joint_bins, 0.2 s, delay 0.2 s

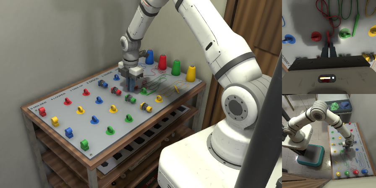R joints -1 50 95 0 35 76, 636 9 16, 0 0 -100, -97 -26 0, 6. Torso joints 500. Base. Camera -237 520 649, 70 -46 -55, -53 -85 2

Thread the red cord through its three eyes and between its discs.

127 128 128 128 128 129 39 128 128 128 128
